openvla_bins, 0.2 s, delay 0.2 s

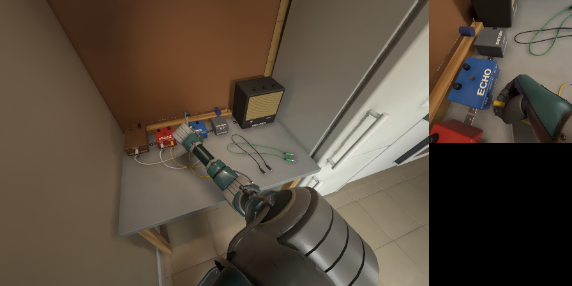R -131 -13 879, -50 14 86, 87 9 49, 4, tips 14 34 124, 16 62 125, 7 45 63, -10 42 57, -22 42 51. Base. Head -46 47. Camera 684, 0 -68 -74

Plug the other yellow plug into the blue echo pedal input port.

129 130 127 128 128 128 30 128 128 128 128 127 128 128 128 129 128 127 130 128 128 129 128 128 128 128 128
